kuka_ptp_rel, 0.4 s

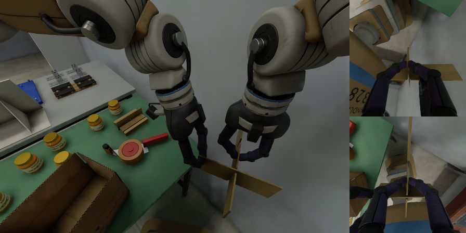R joints 139 7 -104 115 -66 42 -56, 279 -103 335, -2 -7 -100, -25 -96 7, 0, tips 0 -7 145, 0 6 146. L joints 119 11 -90 111 -56 30 9, 261 -21 335, -17 -39 -90, 96 -29 -6, 0, tips 0 6 145, 0 -7 146. Torso joints 516. Base. Camera 100 13 626, 68 11 -72, 16 -99 0

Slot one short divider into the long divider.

R: PTP_REL {A1 0.07, A2 0.01, A3 0.02, A4 -0.05, A5 -0.03, A6 0.09, A7 -0.05}
L: PTP_REL {A1 0.52, A2 0.01, A3 -0.77, A4 0.26, A5 0.99, A6 0.05, A7 0.37}
L: GRIP(5.8)
L: SET_thumb({thumb_x 0.0, thumb_y 22.2, thumb_z 8.4})
L: SET_index({index_x 0.0, index_y -30.3, index_z 14.6})
